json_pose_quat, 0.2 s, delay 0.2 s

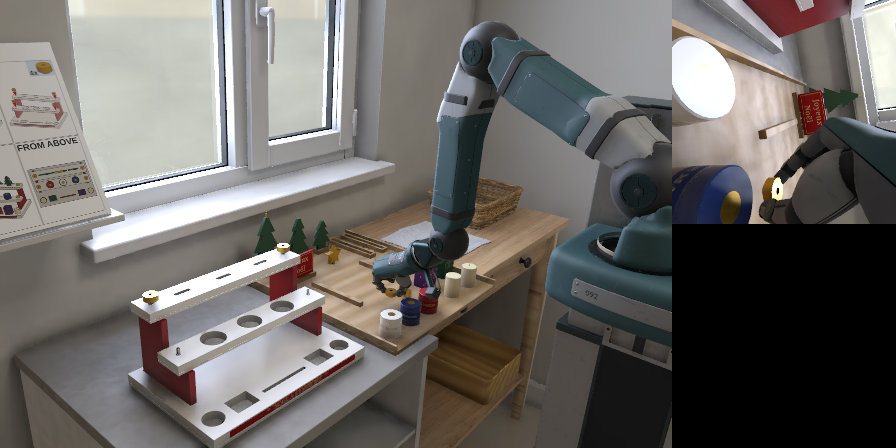R -29 -500 846, -46 -27 -85, 41 -91 7, 10, tips 15 28 124, 15 62 126, 7 44 66. Base. Camera 935 196 1439, -70 -63 -35, -68 73 3
{"arm": {"position": [-0.029, -0.500, 0.846], "rotation": [0.092, 0.941, 0.193, -0.262], "gripper": 0.010, "thumb": [0.015, 0.028, 0.124], "index": [0.015, 0.062, 0.126], "middle": [0.007, 0.044, 0.066]}, "base": [0.000, 0.000, 0.000]}

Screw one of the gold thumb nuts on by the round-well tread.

{"arm": {"position": [0.066, -0.511, 0.901], "rotation": [0.117, 0.919, 0.280, -0.252], "gripper": 0.000, "thumb": [0.015, 0.035, 0.124], "index": [0.016, 0.054, 0.124], "middle": [0.007, 0.044, 0.067]}}
